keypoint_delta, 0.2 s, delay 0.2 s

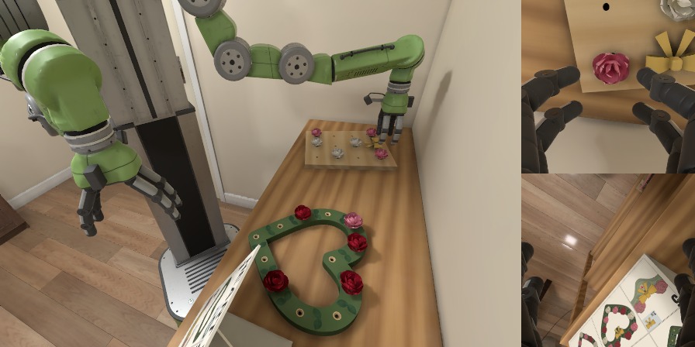R -260 303 316, 0 100 0, 98 0 18, 126, tips 18 -74 147, 18 74 147, -18 74 147, -18 -74 147. L 389 403 724, -1 100 -1, 28 1 96, 49, tips 19 32 146, 18 -33 146, -18 -33 147, -18 32 147. Base. Camera 512, -5 58 81, 100 8 0

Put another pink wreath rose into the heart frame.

R500500499499501501499501501 L502500502501499506500500496t500500500i500500500m500500500r500500500 B500500500
